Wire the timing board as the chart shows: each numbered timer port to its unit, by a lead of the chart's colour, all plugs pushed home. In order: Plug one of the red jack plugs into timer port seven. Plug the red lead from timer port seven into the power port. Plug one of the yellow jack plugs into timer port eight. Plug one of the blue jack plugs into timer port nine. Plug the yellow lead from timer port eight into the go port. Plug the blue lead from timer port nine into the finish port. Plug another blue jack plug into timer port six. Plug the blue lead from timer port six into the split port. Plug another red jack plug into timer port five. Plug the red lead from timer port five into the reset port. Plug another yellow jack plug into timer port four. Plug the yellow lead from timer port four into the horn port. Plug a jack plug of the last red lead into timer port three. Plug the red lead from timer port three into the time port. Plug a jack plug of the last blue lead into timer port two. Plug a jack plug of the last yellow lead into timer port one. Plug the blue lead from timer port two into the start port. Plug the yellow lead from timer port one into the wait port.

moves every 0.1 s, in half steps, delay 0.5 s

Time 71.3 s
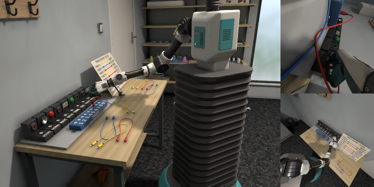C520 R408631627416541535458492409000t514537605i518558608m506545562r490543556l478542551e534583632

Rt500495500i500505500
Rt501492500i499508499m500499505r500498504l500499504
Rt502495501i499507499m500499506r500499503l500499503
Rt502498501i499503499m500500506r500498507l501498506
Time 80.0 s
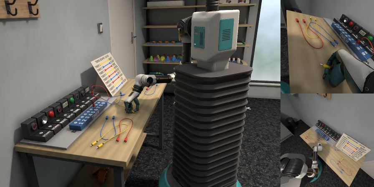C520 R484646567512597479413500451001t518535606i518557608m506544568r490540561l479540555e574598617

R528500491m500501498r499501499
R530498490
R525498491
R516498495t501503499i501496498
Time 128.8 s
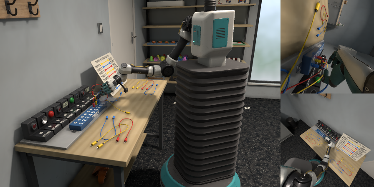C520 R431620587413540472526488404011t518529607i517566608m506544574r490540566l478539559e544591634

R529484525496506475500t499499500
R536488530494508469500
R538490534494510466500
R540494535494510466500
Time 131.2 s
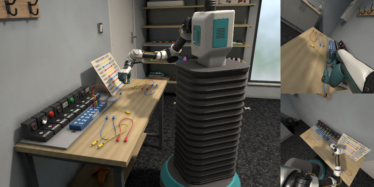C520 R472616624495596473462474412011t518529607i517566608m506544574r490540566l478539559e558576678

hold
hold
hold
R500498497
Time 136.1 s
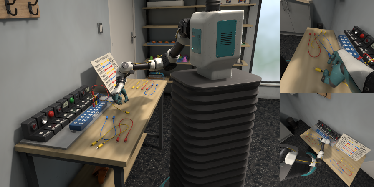C520 R471631568534591474439500421011t518529607i517566608m506544574r490540566l478539559e545575615

R513516490
R519530483
R524540479
R524544482
R516538488
R507532492
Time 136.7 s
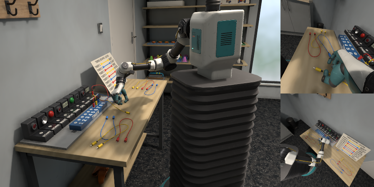C520 R471632568534591474439500420011t518529607i517566608m506544574r490540566l478539559e546577614

R502524496500498500500
R500514497
R502506499
hold
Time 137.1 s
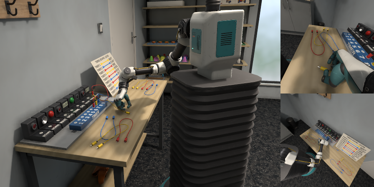C520 R475640565534591474440500420011t518529607i517566608m506544574r490540566l478539559e549581610

Rt499500500
R502500499t499504500i500495500
hold
hold
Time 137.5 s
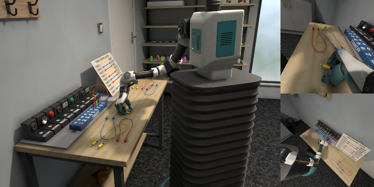C520 R476646564534591474440500420011t518529606i517566608m506544574r490540566l478539559e549584606

Rt500502500i501495500
Rt500502500
Ri501495500
Rt499503500i500498500
Rt500501499i500498499
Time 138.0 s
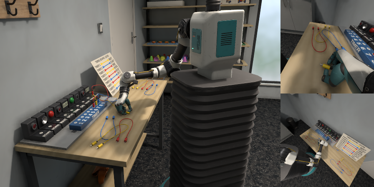C520 R476646564534591475440500420007t518531606i518562608m506544574r490540566l478539559e549584606

Rt500504498i501496498m500500497r500500497l501500498
Rt500506496i501494496
R502500499t500505497i501495497m500500497r500500497l501500497
Rt500503498i500496498m500500497r500500497
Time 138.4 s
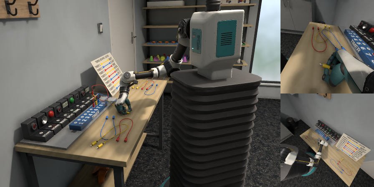C520 R476646564534591475440500420003t518533606i519558608m506544574r490540566l478539559e549584606

Rt500502499i500497499m500500497l501500498
Rt500503499i500496499m500500497r500500497l500500498
Ri501495498m500500497l500500498
R502496499t500506497i501493497m500500497r500501497l500500498
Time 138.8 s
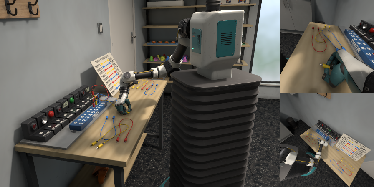C520 R476646564534591475440500420001t518534605i519557607m506544572r490540563l479539557e549584606

R502486499t501512494i502488493m500500497l500501498
R499472498t502514493i503487492m500500497r500501498
R494454502502500503500t501509496i500491495r500501498l500501498
R489442509506498505500t502506497i496495497m500501498
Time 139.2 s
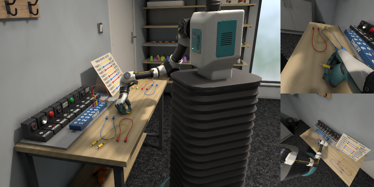C520 R476646564534591475440500420001t518535605i519557607m507544568r490540561l479539555e549584606

R481438517513494510500r499501499l500501499
R470442523518490514500r499501499
R459452529523490517500r500502499
R449460532527490519500
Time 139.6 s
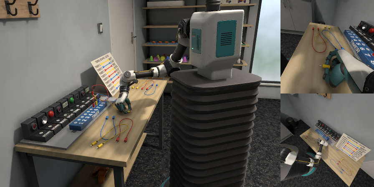C520 R476643564534591475440500420000t517535606i521556607m507544564r490541558l479540552e549582609

R440464531529490521500
R435466527527490525500
R431468522526492528500
R429470516525494529500
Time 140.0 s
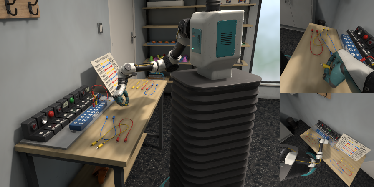C520 R472632568528595484443503418001t518535606i519557607m507545563r490542556l478541551e547577614

R426472512522496531500t501507496i501493497
R423474508520496533500t502509495i502492496
R424476506520498535500t502511494i502490495
R426476502518498537500t502512493i503488493
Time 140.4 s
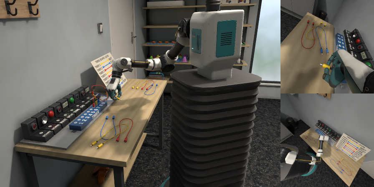C520 R457624576510599507449512415001t518535606i519557607m507545563r490543556l478542551e539578609

R427478500516498538500t501514492i502487492
R430480498515498536500t501516491i503486491
R434484496515498536500
R434484493515496536500t502518490i503483490
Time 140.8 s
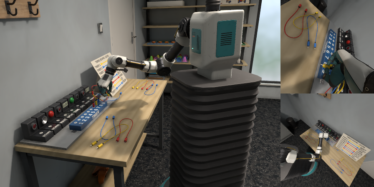C520 R439618580487597523448513415001t518535605i519557607m507545563r490543556l478542551e532582599

R438484492516496538500i503483490
R440484491516498538500
R444486490515498536500
R447486487515496536500
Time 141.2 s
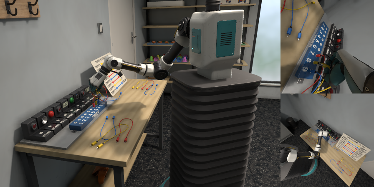C520 R424615581466588532447510416001t518535605i519557607m507545563r490543556l478542551e529584592

R455492487515496536500
R459496486513496533500
R469504489512498526500
R480510490509498518500t502516491i503484491
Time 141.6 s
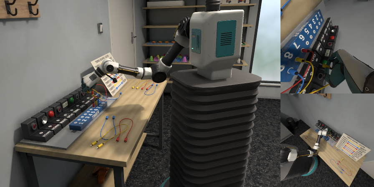C520 R409611580444572540446505416000t518535606i519556607m507545563r490543556l478542551e525586583

R491512492504498512500t502515492i503486492
R498510497502500506500t502510495i502490495m500500499r499500499l500501499
R502506499t501508496i501492496
hold
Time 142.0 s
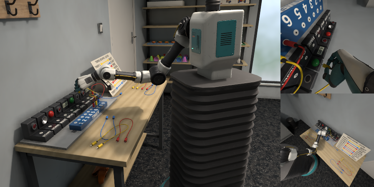C520 R396609577426549545448501415000t518535606i519556607m507545563r490543556l478542551e523587574

Ri501492495
hold
hold
hold
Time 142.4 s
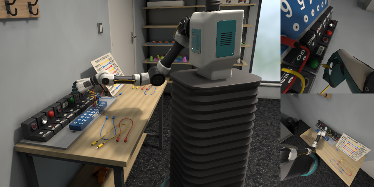C520 R394612576422542547449500414001t518535606i519556608m507545562r490543556l478542551e522588572

hold
R504494499
hold
hold
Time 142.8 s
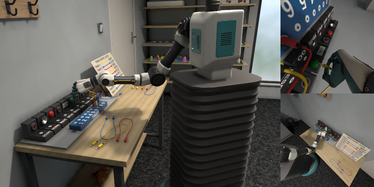C520 R394612576422542547448500414001t519535606i519556608m507545562r490543555l478543550e522588572

R502496499
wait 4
R503498498
R502510499
R502526499502500499500
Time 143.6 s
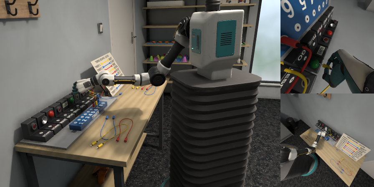C520 R394612577422542547448500414001t519535606i519556608m507545562r490543555l478543550e522588572

R502542499503500498500
R502552499506500498500
R502542499
R503524498
R503508498
hold
